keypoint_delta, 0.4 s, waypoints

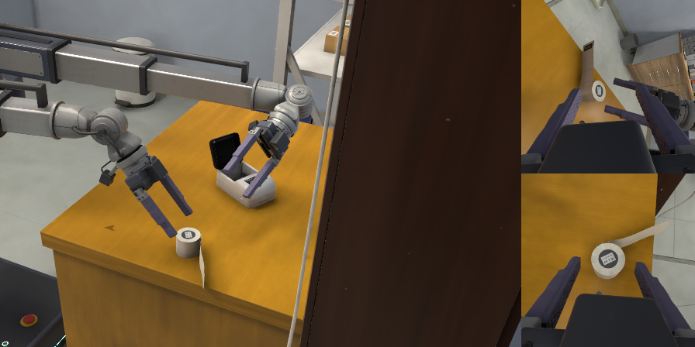R -116 721 965, 59 78 -18, -29 0 -96, 70. L 4 646 1016, -52 47 -72, -52 -84 -17, 70. Camera 795, 4 52 85, 100 -7 0

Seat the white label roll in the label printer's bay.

R536520489459527512459526512 L500506500
